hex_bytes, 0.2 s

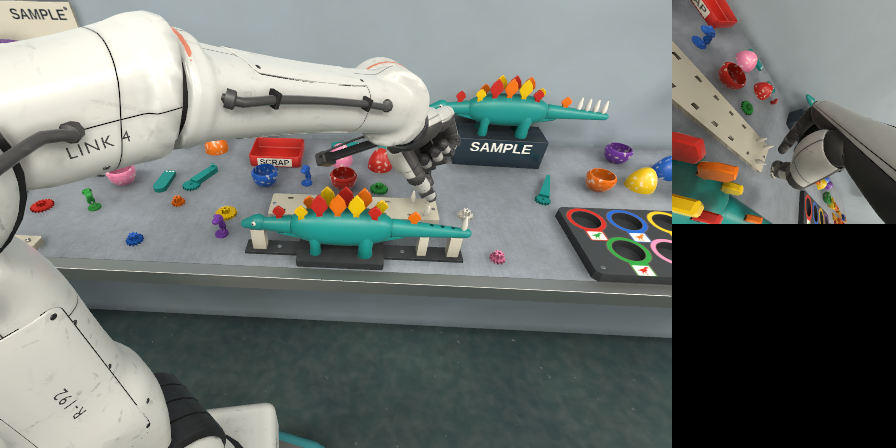R 172 408 591, 47 88 5, 10 -11 99, 5, tips 21 47 176, 22 85 178, 9 62 106, -14 57 94, -30 55 85. Base. Camera 491, 0 65 76, 100 -1 0

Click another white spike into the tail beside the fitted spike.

86376C9398317F4805EFF8017E680080281D7FE800800800800800800800800800800800800
